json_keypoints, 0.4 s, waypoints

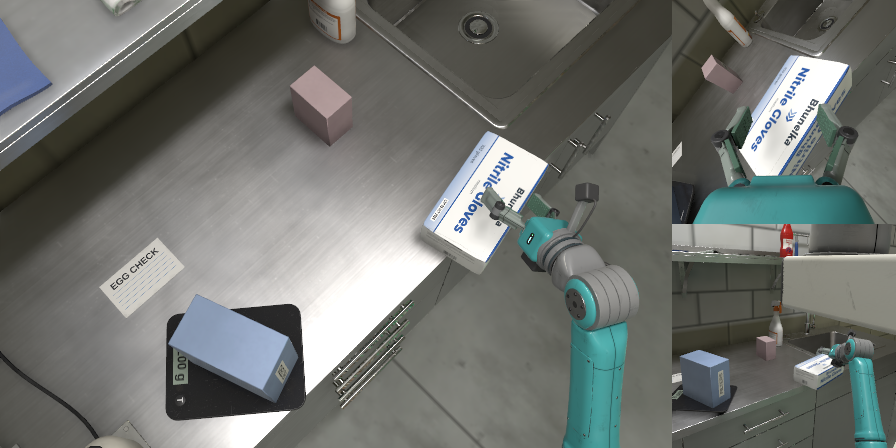R 907 -402 1014, 82 -34 -46, -55 -69 -48, 82. Camera 766 69 1985, 29 -23 -93, -70 -72 -4
{"arm": {"points": [808.2, -361.6, 1069.2, 934.9, -367.0, 1038.6, 878.8, -437.4, 990.0]}}

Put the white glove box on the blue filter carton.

{"arm": {"points": [781.9, -351.0, 1030.6, 911.8, -372.2, 1035.2, 860.8, -424.2, 954.8]}}
